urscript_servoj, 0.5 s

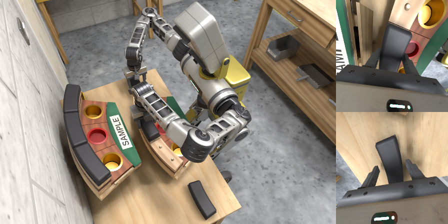R joints 121 81 -118 138 -85 89 -36, 289 -289 45, 0 0 -100, 100 1 0, 74. L joints 121 23 -99 106 -62 85 -11, 360 36 155, 0 -1 -100, -100 2 0, 58. Torso joints 281. Base. Camera 527 608 1052, -25 -53 -81, -90 43 0
servoj([2.1136, 1.4221, -2.0575, 2.4020, -1.4798, 1.5459, -0.6212]) # right
rq_move(84) # right
servoj([2.1047, 0.3936, -1.7289, 1.8522, -1.0777, 1.4897, -0.1908]) # left
rq_move(119) # left
set_torso([0.281])
set_base([0.000, 0.000, 0.0000])

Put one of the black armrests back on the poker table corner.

servoj([2.0374, 1.4213, -2.0976, 2.4053, -1.5718, 1.4743, -0.6149]) # right
servoj([2.0861, 0.3950, -1.7425, 1.8693, -1.1017, 1.4670, -0.1810]) # left
rq_move(143) # left
